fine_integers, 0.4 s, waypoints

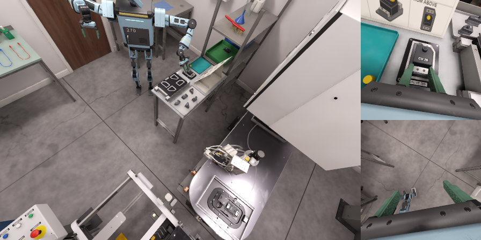R 277 -396 314, 29 0 -96, -1 -100 0, 110. L 345 578 39, 51 50 -70, 70 -71 0, 37. Base. Camera 1675 254 1337, -45 14 -88, 5 99 14
27749,-39587,31425,31081,-111,4524,11000,34496,57780,3860,-24609,-10039,-10230,3707,0,0,0

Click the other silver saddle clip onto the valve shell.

27884,-39441,31439,31073,-110,4503,11000,34474,57766,3798,-24737,-10095,-10067,0,-8,7,-1
